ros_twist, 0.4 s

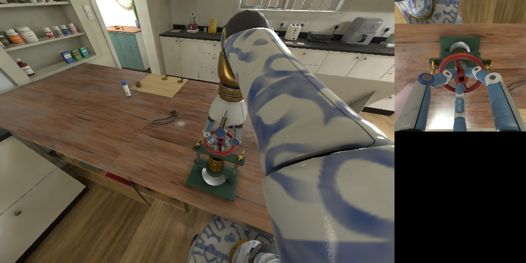R 286 201 252, -1 2 -100, 50 87 1, 20, tips 0 -16 146, 17 8 147, -17 8 146. Base. Head 20 46. Camera 16 179 557, 66 24 -72, 34 -94 0

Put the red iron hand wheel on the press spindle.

twist: {linear: {x: 0.000, y: 0.001, z: -0.047}, angular: {x: 0.00, y: 0.00, z: 0.02}}
gripper: {position: 0.006}
thumb: {thumb_x: 0.000, thumb_y: 0.000, thumb_z: 0.000}
index: {index_x: 0.000, index_y: 0.000, index_z: 0.000}
middle: {middle_x: 0.000, middle_y: 0.000, middle_z: 0.000}
cmd_vel: {linear: {x: 0.000, y: 0.000}, angular: {z: 0.000}}
head: {pan: 0.00, tilt: 0.00}
